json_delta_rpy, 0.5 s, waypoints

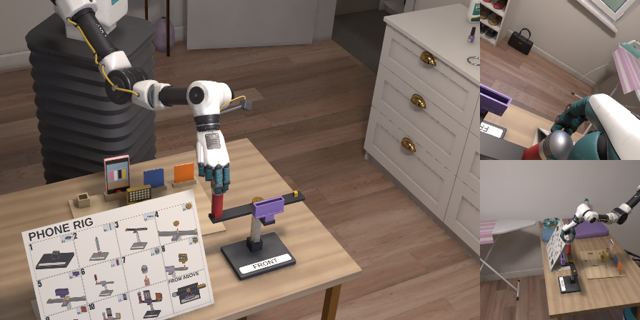R 591 -508 273, 1 1 -100, 55 -84 0, 29, tips 14 24 124, 24 68 125, 5 68 124, -10 42 56, -22 41 51. Base. Camera 1054 -1870 1373, -23 78 -58, 94 32 5

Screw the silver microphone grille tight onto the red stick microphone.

{"arm": {"position": {"x": -0.4, "y": -1.0, "z": 1.1}, "rotation": {"roll": -0.5, "pitch": 0.0, "yaw": -28.6}, "grip": 0.14, "thumb": {"thumb_x": 4.3, "thumb_y": 20.9, "thumb_z": -5.2}, "index": {"index_x": -1.7, "index_y": -10.5, "index_z": -2.8}, "middle": {"middle_x": -0.1, "middle_y": -7.9, "middle_z": -2.8}, "ring": {"ring_x": -0.4, "ring_y": 0.3, "ring_z": -0.5}, "little": {"little_x": 0.3, "little_y": 0.1, "little_z": -0.4}}, "base": {"forward": -0.1, "left": 0.1, "turn_left": 0.0}}
